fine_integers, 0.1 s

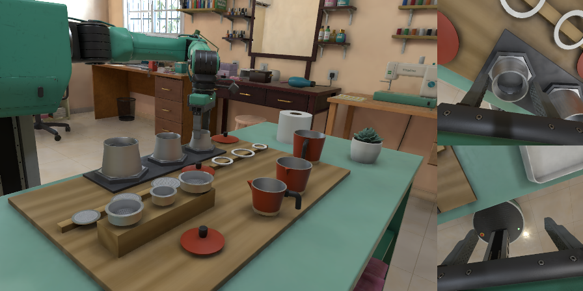R 380 -196 267, 1 0 -100, 0 -100 0, 110. L 383 452 78, 0 -1 -100, 53 -85 0, 69. Base. Camera 1099 -144 337, -69 65 -31, 67 74 6
38042,-19634,26659,31390,-7,88,11000,38290,45157,7778,30150,8607,-50,6853,0,0,0

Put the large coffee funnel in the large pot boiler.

38023,-19644,26667,31394,-6,92,11000,38266,45149,8671,30154,8605,-30,6853,-1,2,3
